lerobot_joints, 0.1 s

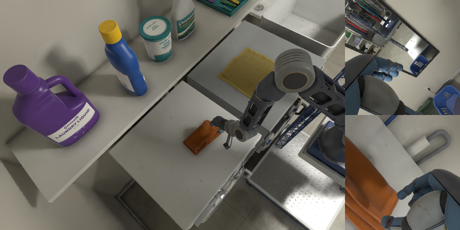R joints 73 51 19 124 45 -51 -20, 412 -579 71, -1 -16 -99, -5 -99 16, 20, tips 13 16 104, 13 62 105, 6 36 62, -8 34 55. L joints -14 -8 35 50 -24 110 36, 388 -51 776, 0 0 -100, -100 0 0, 81, tips 13 10 103, 18 -89 104, 3 -89 105, -11 -90 102. Torso joints 654. Camera 798 -367 1087, -27 -37 -89, -68 73 -10
{"right_j1.pos": 72.6, "right_j2.pos": 51.1, "right_j3.pos": 18.8, "right_j4.pos": 124.5, "right_j5.pos": 44.8, "right_j6.pos": -50.9, "right_j7.pos": -19.8, "right_grip.pos": 25, "right_thumb_x.pos": 12.8, "right_thumb_y.pos": 16.4, "right_thumb_z.pos": 104.2, "right_index_x.pos": 12.6, "right_index_y.pos": 61.9, "right_index_z.pos": 105.2, "right_middle_x.pos": 5.7, "right_middle_y.pos": 36.4, "right_middle_z.pos": 61.8, "right_ring_x.pos": -8.1, "right_ring_y.pos": 33.9, "right_ring_z.pos": 55.2, "left_j1.pos": -14.0, "left_j2.pos": -8.4, "left_j3.pos": 35.2, "left_j4.pos": 49.6, "left_j5.pos": -24.2, "left_j6.pos": 110.2, "left_j7.pos": 36.0, "left_grip.pos": 100, "left_thumb_x.pos": 12.6, "left_thumb_y.pos": 10.3, "left_thumb_z.pos": 103.3, "left_index_x.pos": 17.7, "left_index_y.pos": -89.0, "left_index_z.pos": 104.3, "left_middle_x.pos": 3.4, "left_middle_y.pos": -89.5, "left_middle_z.pos": 105.3, "left_ring_x.pos": -10.6, "left_ring_y.pos": -90.1, "left_ring_z.pos": 102.1, "t1.pos": 654.5}

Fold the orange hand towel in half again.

{"right_j1.pos": 70.8, "right_j2.pos": 50.9, "right_j3.pos": 20.6, "right_j4.pos": 130.0, "right_j5.pos": 46.7, "right_j6.pos": -58.0, "right_j7.pos": -15.5, "right_grip.pos": 25, "right_thumb_x.pos": 12.9, "right_thumb_y.pos": 15.9, "right_thumb_z.pos": 104.2, "right_index_x.pos": 12.6, "right_index_y.pos": 61.9, "right_index_z.pos": 105.2, "right_middle_x.pos": 5.7, "right_middle_y.pos": 36.7, "right_middle_z.pos": 61.7, "right_ring_x.pos": -8.1, "right_ring_y.pos": 33.9, "right_ring_z.pos": 55.3, "left_j1.pos": -14.0, "left_j2.pos": -8.5, "left_j3.pos": 35.1, "left_j4.pos": 49.7, "left_j5.pos": -24.1, "left_j6.pos": 110.2, "left_j7.pos": 36.0, "left_grip.pos": 100, "left_thumb_x.pos": 12.6, "left_thumb_y.pos": 10.3, "left_thumb_z.pos": 103.3, "left_index_x.pos": 17.7, "left_index_y.pos": -89.0, "left_index_z.pos": 104.3, "left_middle_x.pos": 3.4, "left_middle_y.pos": -89.5, "left_middle_z.pos": 105.3, "left_ring_x.pos": -10.6, "left_ring_y.pos": -90.1, "left_ring_z.pos": 102.1, "t1.pos": 654.6}
